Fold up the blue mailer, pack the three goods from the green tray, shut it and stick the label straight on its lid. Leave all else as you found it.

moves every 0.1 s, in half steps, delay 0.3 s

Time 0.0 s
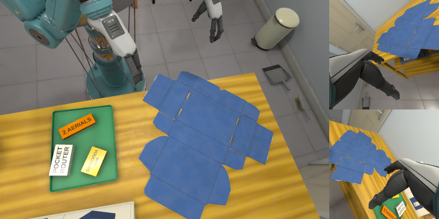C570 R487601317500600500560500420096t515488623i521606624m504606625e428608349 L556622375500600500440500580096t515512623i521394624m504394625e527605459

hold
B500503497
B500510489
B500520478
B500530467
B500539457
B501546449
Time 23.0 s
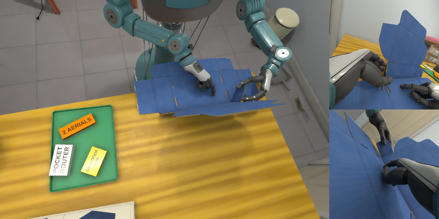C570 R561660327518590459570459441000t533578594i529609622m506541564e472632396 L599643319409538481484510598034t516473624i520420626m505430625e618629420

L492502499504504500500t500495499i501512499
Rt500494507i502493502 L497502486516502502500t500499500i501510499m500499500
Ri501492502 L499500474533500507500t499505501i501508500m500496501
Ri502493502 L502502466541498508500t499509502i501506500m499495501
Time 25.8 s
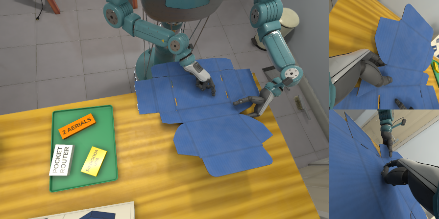C570 R561660327518590460570460441000t533578595i529609622m506541564e472632396 L594648302405532499480444581029t515475625i521430626m504432625e621614394

Li500502500
Ri501496501 L502502496i500503500
Ri501497501 Li500504499
hold
Rt500491507 Li500503499
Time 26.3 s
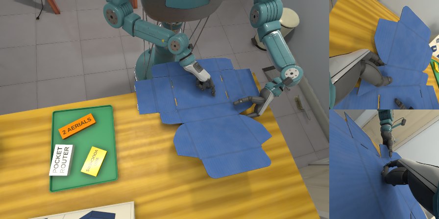C570 R561660327518590460570460441000t533578594i529609622m506541564e472632396 L594648302405532499480444581029t515474625i521428626m504432625e621614394

Ri501497501 Li500503500
Ri501496501 L502500500t500494500i500501500m500505500
L502498500496502502500m500510501
Rt501492508i502497500 L502496502492502505500t500494499m500504500
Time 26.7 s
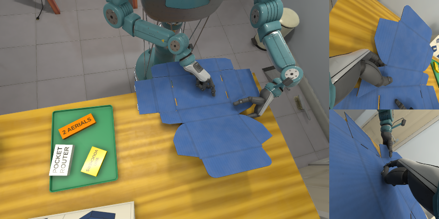C570 R561660327518590460570460441000t532578594i529610622m506541564e472632396 L594648302405532499481444581028t515474625i521431625m504432625e621614393

L502492504490502505500t500494500m500505500
L501492506490502505500t500496499i500505499m500502499
Rt501493508 L501492506490502505500t501486495i500512497m500506497
Rt501493507i501496501 L499492510487506507500t503475489i499519494m500510495
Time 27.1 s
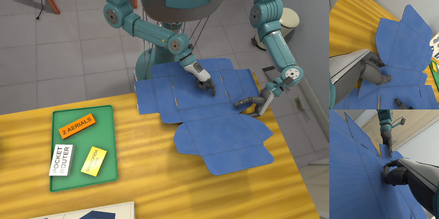C570 R561660327518590460570460441000t532578593i529609621m506541564e472632396 L594647302405530499482447583019t515468624i521431626m504438626e621614394

L499490514481510506500t503473486i499521492m500511494
L502490518475512507500t503482490m501508496
Ri501497502 L500492520472516505500t502484492i499516494m501509496
Rt501493507 L500494524468518503500t502485493
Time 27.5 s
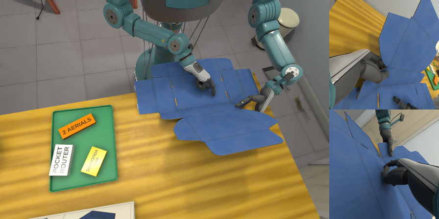C570 R561660327517590460570460441000t533578593i529610621m506541564e472632396 L594645304404526500487454588000t516453620i521439624m504443624e621616396

Ri501495502 L499494526466520500500t501486493i499515495m500509497
Ri501496502 L500498522472516499500t501487494i500513496m500508497
L501502514486510499500t501489495i500511496
Rt501494507 Lt501492496i500509496m500507497
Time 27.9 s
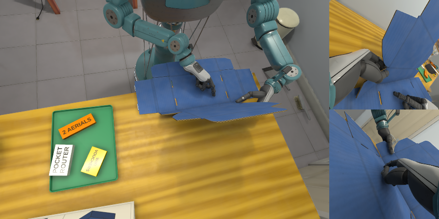C570 R561660327518590460570460441000t533578593i529610621m506541564e472632396 L594643308403524505499474597000t517454620i520440624m504442624e620617398

Ri501496501 Lt500494497i499507497m500506497
Lt500495498i500506498m501506498
L502504504496504500500
L501502508484510502500i500506498
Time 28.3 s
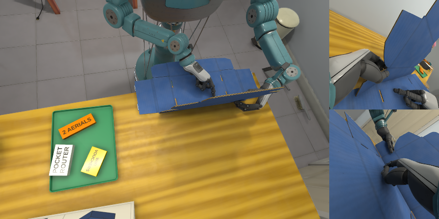C570 R561661327518590460570460441000t533579593i529610622m506541564e472632396 L593642310404526508504484599000t516455621i521440624m504442625e620618398

Rt500493507 L501502512476514500500t500492497i499508497m500507497
L500502516474514497500
Ri500496501 L498502520475510493500t500493497i499508498
L499504524479510490500
